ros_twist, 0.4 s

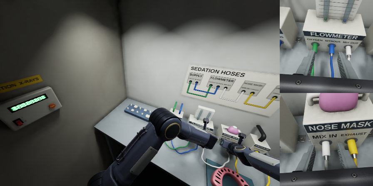R 687 -315 58, 78 0 -62, 0 -100 0, 44. L 634 -125 128, 79 0 -61, -1 -100 0, 45. Base. Camera 52 41 717, 74 41 -53, 48 -88 0

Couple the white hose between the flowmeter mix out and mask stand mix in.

right_twist: {linear: {x: -0.018, y: -0.004, z: 0.181}, angular: {x: 0.00, y: 0.00, z: 0.00}}
right_gripper: {position: 0.045}
left_twist: {linear: {x: -0.009, y: 0.007, z: 0.076}, angular: {x: 0.00, y: 0.00, z: 0.00}}
left_gripper: {position: 0.045}
cmd_vel: {linear: {x: 0.000, y: 0.000}, angular: {z: 0.000}}
